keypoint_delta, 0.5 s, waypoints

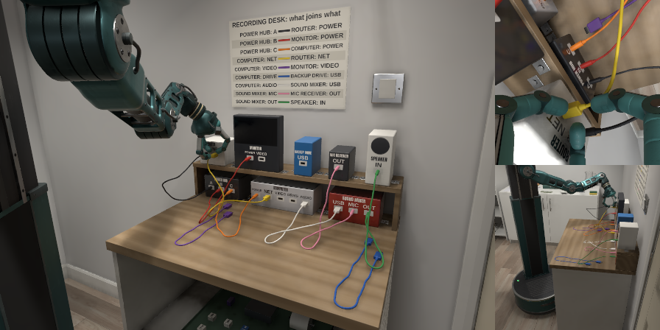R -128 253 1097, 14 95 27, -99 15 -2, 29, tips 0 -21 137, 22 13 138, -19 11 136. Base. Camera 430, -1 26 97, 100 2 0

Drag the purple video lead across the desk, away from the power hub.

R480495437495500501504499501t500500499i496497499m500500501
